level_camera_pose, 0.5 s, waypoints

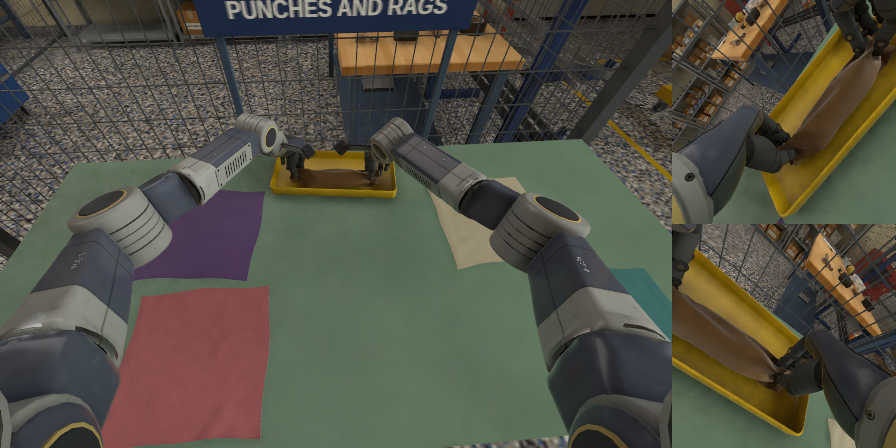R 95 568 618, 1 100 5, -4 -5 100, 1, tips 15 36 125, 21 52 126, 4 51 126, -12 48 122, -28 50 109. L -108 567 627, -1 100 6, -37 5 -93, 0, tips 16 -35 124, 23 -52 126, 3 -50 126, -13 -48 122, -28 -50 109. Base. Head 0 52. Camera 1451, 0 79 61, 100 0 0
R524642404501600505496495600001t500500500i500500500m500500500r500500500l500500500 L473642407499600506463505407000t500500500i500500500m500500500r500500500l500500500 B500500500 E500500

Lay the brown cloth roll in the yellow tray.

R524642405501600505496495600043t500484500i500528497m500523500r500526499l500526499 L473642407498600506463505407041t498517500i497476499m501476499r500473499l500474501
